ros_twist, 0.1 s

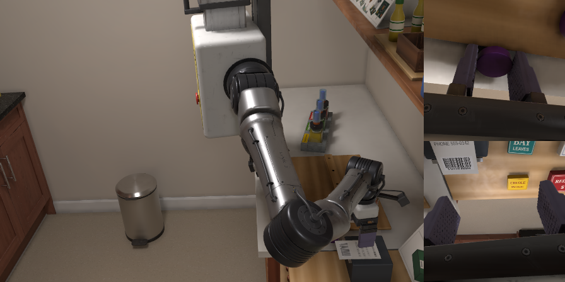R 280 -350 1066, 0 0 -100, 0 -100 0, 94. L 142 201 869, 26 -4 -96, -14 -99 0, 38. Base. Camera -105 -1217 1861, 3 87 -49, 99 -8 -8

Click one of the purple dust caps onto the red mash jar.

right_twist: {linear: {x: 0.000, y: 0.000, z: 0.000}, angular: {x: 0.00, y: 0.00, z: 0.00}}
right_gripper: {position: 0.094}
left_twist: {linear: {x: -0.002, y: 0.003, z: 0.020}, angular: {x: 0.00, y: 0.00, z: 0.00}}
left_gripper: {position: 0.000}
cmd_vel: {linear: {x: 0.000, y: 0.000}, angular: {z: 0.00}}
